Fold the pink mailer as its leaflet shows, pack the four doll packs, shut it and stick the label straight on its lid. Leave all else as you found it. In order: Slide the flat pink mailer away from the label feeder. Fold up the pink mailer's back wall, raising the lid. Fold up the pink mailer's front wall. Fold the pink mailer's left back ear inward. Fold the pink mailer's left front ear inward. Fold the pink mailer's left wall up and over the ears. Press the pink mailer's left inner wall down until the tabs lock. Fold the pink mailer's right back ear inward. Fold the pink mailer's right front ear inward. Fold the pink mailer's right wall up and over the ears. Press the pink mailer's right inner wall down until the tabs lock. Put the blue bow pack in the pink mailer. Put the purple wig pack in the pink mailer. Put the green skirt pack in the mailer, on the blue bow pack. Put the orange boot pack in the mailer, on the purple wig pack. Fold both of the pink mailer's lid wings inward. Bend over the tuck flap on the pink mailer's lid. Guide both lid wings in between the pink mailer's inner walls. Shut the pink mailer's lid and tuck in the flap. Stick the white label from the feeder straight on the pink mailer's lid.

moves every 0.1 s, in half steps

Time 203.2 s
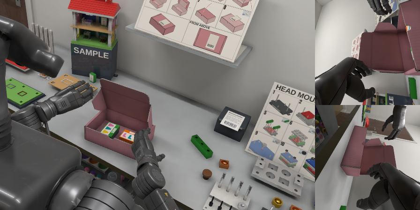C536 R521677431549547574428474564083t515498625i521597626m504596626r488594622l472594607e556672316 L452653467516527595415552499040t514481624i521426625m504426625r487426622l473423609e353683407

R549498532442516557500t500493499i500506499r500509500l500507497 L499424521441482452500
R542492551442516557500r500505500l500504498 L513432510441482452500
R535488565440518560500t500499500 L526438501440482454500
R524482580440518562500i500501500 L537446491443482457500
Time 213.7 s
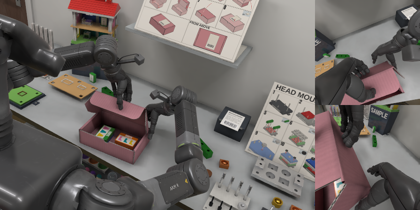C536 R511684464468590472459514590096t515490624i521602626m504603626r487604621l472602604e542656381 L490655457513595470473474407045t516482624i521422625m504421625r488420622l472419609e403627448

L488538459567502481500
L490540464568502479500
L491546467568500479500t499500500
L492550470567500481500
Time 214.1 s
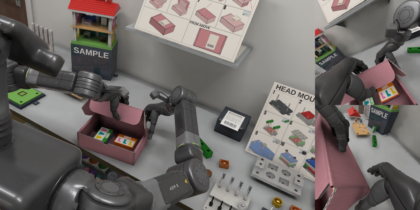C536 R511684464468590472459514590096t515490624i521602626m504603626r487604621l472602604e543656381 L488661453526595515473522406045t516480624i521421625m504420624r488419622l472421609e395632449

L493550472567500481500l500501500e502542492
L496550476567500481500t499499500i500504500m500503500e509542491
L497542479558500481500t500494499i500508499m500505500e514540489
L495546478542500487500t500492499r500502500
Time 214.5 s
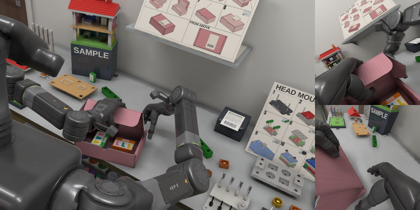C536 R511684464468590472459514590096t515490624i521602626m504603626r487604621l472602604e542655381 L488665451536577552477561425040t515479624i521424625m504423625r488421622l472416608e396638447

L495554478528500489500t500492499m500504500
L495564478520500490500t500497500i500503500l500506502
L496572480517498488500r500501500
L499498502496500500500e497498501
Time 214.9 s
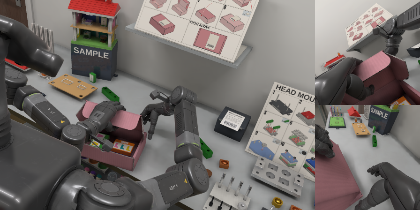C536 R511684464468590472459514590096t515490624i521602626m504603626r487604621l472602604e542655381 L487666449538568562476573435036t515474623i521420625m504426625r488423622l472408606e397641447

Ll500511504
R500496500 Lr500501500
Lt500498500i500503500r500501500l500502500
L501506503i500501500l501502500
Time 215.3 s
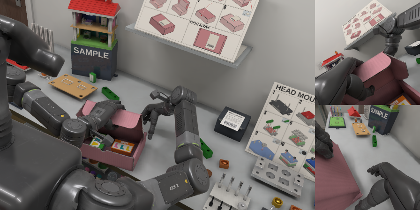C536 R511684464468590472459514590096t515490624i521602626m504603626r487604621l472602604e542655381 L487665449537573558474568431035t516476623i521426625m504426625r488424622l472416609e396639447

L501504503r500501500
L501502503502496496500l500503501
L501500503
L501498503
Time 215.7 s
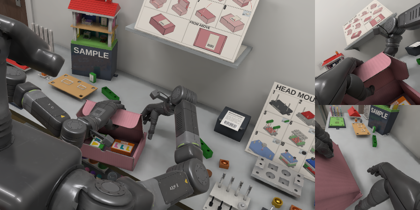C536 R511684464468590472459514590096t515490624i521602626m504603626r487604621l472602604e542655381 L487665449537572558475568431035t516476623i521425625m504426625r488424622l472415608e397639447

L501496503r500501500
Lt500498500
hold
Lr500501500l500502500
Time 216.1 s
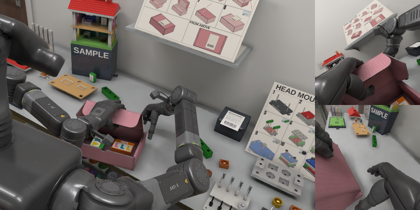C536 R511684464468590472459514590096t515490624i521602626m504603626r487604621l472602604e542655381 L487664450538572558475568431035t516475624i521425625m504426625r488425622l472416609e397639447

L500494504t500499500l500501500
L501486507t500501500i500499500r500499500l500499500
R510496498 L499472506m500499500r500498500
R525492499t500503501m500499500r500499500l500499500 L499462502t500503500i500498500m500498500r500497500l500497500
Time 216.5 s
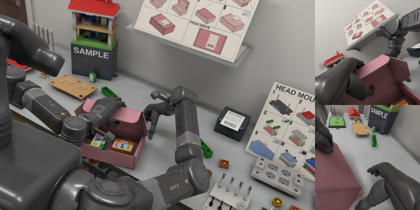C536 R512684464468590472459514590096t515490624i521602626m504603626r487604621l472602604e543655381 L487662450538572558476568431035t516476624i521425625m504426625r488425622l472416609e397639447

R540482490505498494500t500508501i500496500m500494500r500493500l500495503 L498456495t500503500i500497500m500497500r500497500l500497500e505476504
R543468479515494487500t500513501i500491500m500489500r500488500l500492504 L496452489t500505500i500495500m500495500r500495500l500495500e506472505
R543450461531486473500t500511500m500489500r500488500l500495502 L494450480t500512500i500490500m500490500r500491500l501495500
R536436446544480459500t500508499i500495498m500488499r500488500l500494503 L492452470t500518501i500485501m500485501r500486500l501493498
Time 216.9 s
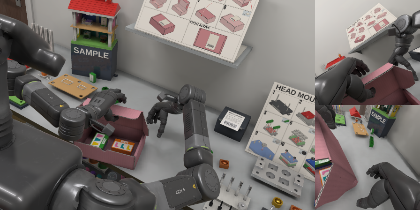C536 R520679461476595480457509590076t515502625i521593627m504593626r488593621l472596607e548654376 L487654449538572559477569431047t516482624i521419625m504420625r488419622l472410609e398634448

R524446454538482463500t500508499i500494499m500488500r500488500l500491502 L493464472t499516501
R510472474520490481500t500511500i500490500m500488500r500488500l500488501 Li500494500l500497499
Rt500512500i500488500m500489500r500490500l500488501 Lt500504500l499498499
R496500503t500504500i500489500m500495500r500495500l500495500
